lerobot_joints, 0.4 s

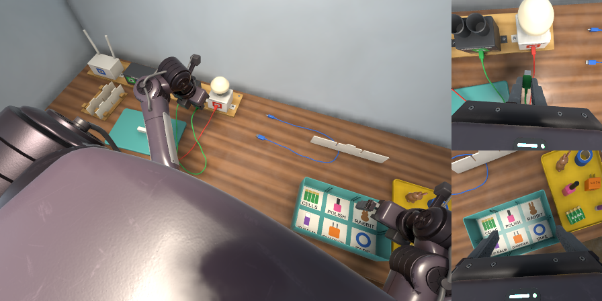R joints -16 -2 2 126 -1 -89 -2, 425 -230 168, 34 0 -94, 0 -100 0, 110. L joints 11 -7 48 102 -64 -89 20, 468 399 141, 34 3 -94, 8 -100 0, 16. Torso joints 795. Base. Head 34 62. Camera 107 37 747, 39 27 -88, 56 -83 0
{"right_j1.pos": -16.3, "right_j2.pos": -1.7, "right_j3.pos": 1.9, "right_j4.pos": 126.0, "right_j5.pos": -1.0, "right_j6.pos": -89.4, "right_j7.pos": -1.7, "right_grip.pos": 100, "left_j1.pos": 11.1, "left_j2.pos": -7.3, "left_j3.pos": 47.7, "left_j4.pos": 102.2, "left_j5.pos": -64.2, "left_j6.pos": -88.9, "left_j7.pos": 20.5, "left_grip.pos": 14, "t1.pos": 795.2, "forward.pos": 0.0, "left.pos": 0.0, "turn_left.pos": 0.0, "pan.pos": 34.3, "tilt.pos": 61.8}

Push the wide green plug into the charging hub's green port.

{"right_j1.pos": -16.2, "right_j2.pos": -1.7, "right_j3.pos": 1.9, "right_j4.pos": 126.0, "right_j5.pos": -1.0, "right_j6.pos": -89.4, "right_j7.pos": -1.7, "right_grip.pos": 100, "left_j1.pos": 18.9, "left_j2.pos": -5.5, "left_j3.pos": 68.4, "left_j4.pos": 99.7, "left_j5.pos": -67.1, "left_j6.pos": -92.6, "left_j7.pos": 7.6, "left_grip.pos": 0, "t1.pos": 795.3, "forward.pos": -0.1, "left.pos": -0.1, "turn_left.pos": 0.0, "pan.pos": 34.2, "tilt.pos": 61.8}
